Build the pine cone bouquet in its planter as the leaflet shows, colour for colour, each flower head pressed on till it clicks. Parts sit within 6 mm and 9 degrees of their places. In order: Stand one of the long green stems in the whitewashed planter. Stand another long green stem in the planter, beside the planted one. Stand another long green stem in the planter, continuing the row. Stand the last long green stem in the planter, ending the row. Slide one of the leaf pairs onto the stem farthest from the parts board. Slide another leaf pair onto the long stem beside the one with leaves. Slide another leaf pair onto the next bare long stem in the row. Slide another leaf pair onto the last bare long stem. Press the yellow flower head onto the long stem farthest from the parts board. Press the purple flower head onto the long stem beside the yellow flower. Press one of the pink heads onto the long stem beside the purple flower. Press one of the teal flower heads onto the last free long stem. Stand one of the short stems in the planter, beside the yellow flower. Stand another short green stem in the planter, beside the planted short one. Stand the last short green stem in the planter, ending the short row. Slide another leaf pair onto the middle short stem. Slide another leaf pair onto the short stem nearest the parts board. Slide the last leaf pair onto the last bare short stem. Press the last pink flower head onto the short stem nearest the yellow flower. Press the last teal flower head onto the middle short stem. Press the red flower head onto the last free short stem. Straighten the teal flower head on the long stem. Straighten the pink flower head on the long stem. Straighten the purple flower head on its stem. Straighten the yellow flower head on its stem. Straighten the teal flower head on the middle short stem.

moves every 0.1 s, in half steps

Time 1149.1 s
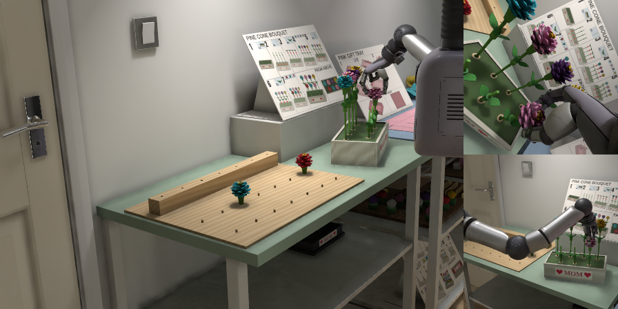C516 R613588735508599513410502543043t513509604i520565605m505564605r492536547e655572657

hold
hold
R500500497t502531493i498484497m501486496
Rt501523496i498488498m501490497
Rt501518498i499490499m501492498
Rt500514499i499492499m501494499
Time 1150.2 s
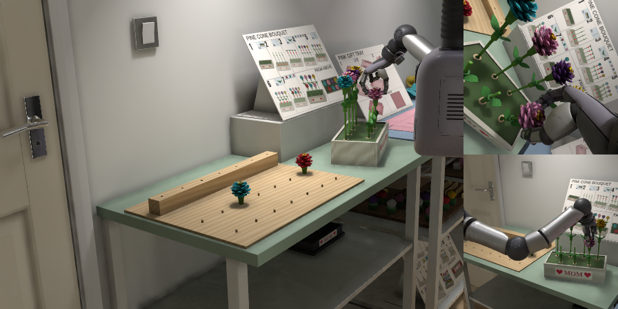C516 R613589734508599513410501543045t513507604i520566605m505564605r492536547e656573656

R499500499i500496500
Rt500506500r500499502
Rm500497500r500499502
Ri499497500
Rr500500502
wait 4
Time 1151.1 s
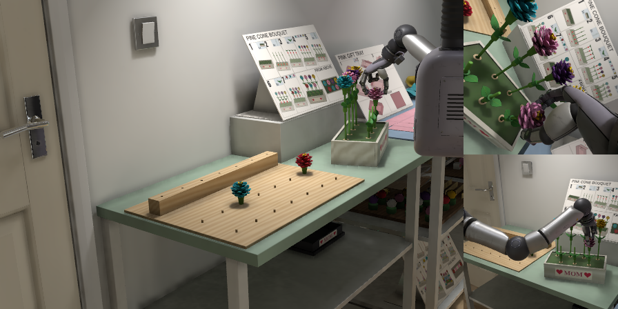C516 R613588734508599513410501543046t513507604i520566605m505564605r492535552e656573656

R497500497
hold
hold
R498500496
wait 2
R499500499
hold
Rt500503500i500498500m500499500
Rt500501500i500499500m500499500
Rt500498500i500502500m500502500
Rt500497500i500503500m500503500
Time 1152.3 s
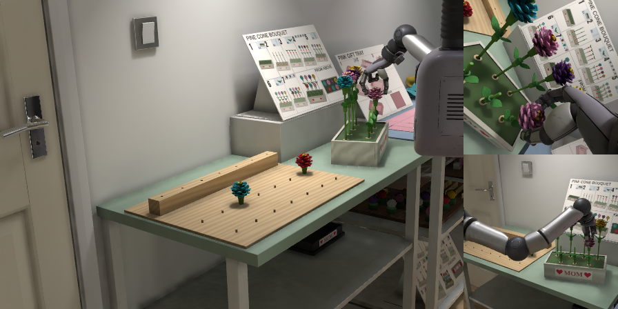C516 R613588733508599513410502543047t513506604i520566605m505565606r492535552e656573656

Rt500496500i500504500m500504500
Rt500497500i500504500m500504500
Rt500501500i500504500m500506500r500499502
Rt500503500m500504500r500499503
hold
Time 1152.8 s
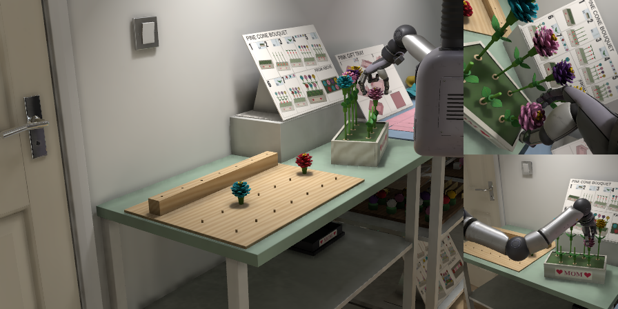C516 R613589733508599513410502543056t513504604i520572606m505572606r492534553e656573656

Rr500500502
Rt500501500
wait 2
R499484499
R499468499e489492509
R499454499
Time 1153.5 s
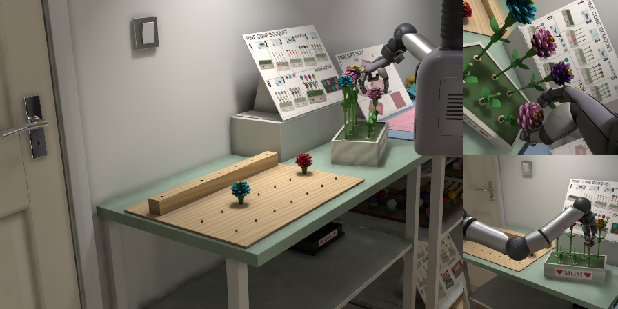C516 R613587733508599513410502543054t513505604i520572605m505572606r492534555e655572657

R499448499
R499454499
R497464497
R498478496
hold
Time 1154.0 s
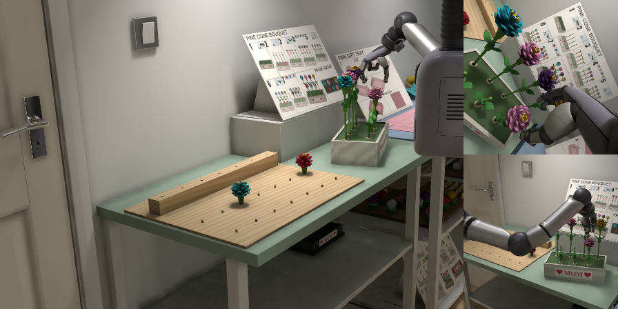C516 R613579733508599513410502543054t513505604i520572605m505572606r492534555e653569659

hold
R499498499
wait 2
R499494499
R499480499e499482501
R499462499e497466503
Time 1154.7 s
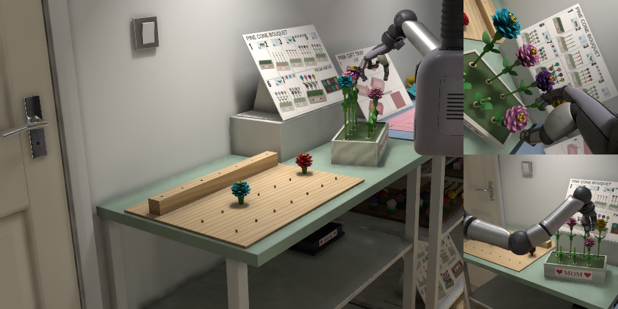C516 R613577733508599513410502543054t513505604i520572605m505572606r492534555e653568659

R500446497e496454502
R500440497e496446502
R500438497e499442501
R499446499e500444500
R499458499e503452497
